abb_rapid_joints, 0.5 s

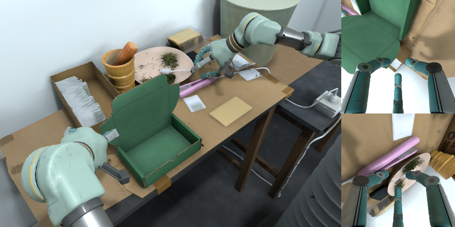R joints 54 12 -51 74 59 -73 32, 695 -9 64, 56 37 -74, 62 41 67, 42, tips 0 -32 148, 24 14 147, -24 13 146. L joints 27 57 -6 87 105 -81 -17, 577 445 142, 62 -41 -67, -48 48 -74, 39, tips 0 28 147, 24 -14 147, -24 -14 147. Torso joints 326. Base. Camera 179 539 619, 54 -43 -72, -64 -77 -2
T_ROB_R: MoveAbsJ [54.4,12.4,-51.3,74.0,59.3,-72.9,31.7], vmax, fine, tool0;
T_ROB_R: g_MoveTo 42.4;
T_ROB_R: Set_thumb [0.0,-32.5,147.8];
T_ROB_R: Set_index [24.3,13.8,146.5];
T_ROB_R: Set_middle [-23.6,13.5,146.5];
T_ROB_L: MoveAbsJ [26.8,56.9,-6.4,87.5,105.5,-80.6,-17.3], vmax, fine, tool0;
T_ROB_L: g_MoveTo 39.1;
T_ROB_L: Set_thumb [0.0,27.6,146.6];
T_ROB_L: Set_index [23.6,-13.7,146.9];
T_ROB_L: Set_middle [-23.9,-14.0,146.7];
Set_torso [326.2];
Set_base [0.0,0.0,0.0];

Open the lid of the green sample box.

T_ROB_R: MoveAbsJ [56.4,12.8,-50.8,76.3,61.8,-77.0,34.0], vmax, fine, tool0;
T_ROB_R: g_MoveTo 40.0;
T_ROB_R: Set_thumb [0.0,-27.9,146.9];
T_ROB_R: Set_index [23.8,14.1,146.6];
T_ROB_R: Set_middle [-23.8,13.7,146.6];
T_ROB_L: g_MoveTo 39.8;
T_ROB_L: Set_thumb [0.0,28.1,147.2];
T_ROB_L: Set_index [23.9,-14.0,147.0];
T_ROB_L: Set_middle [-24.2,-14.3,146.8];
Set_base [-0.1,-0.1,0.0];
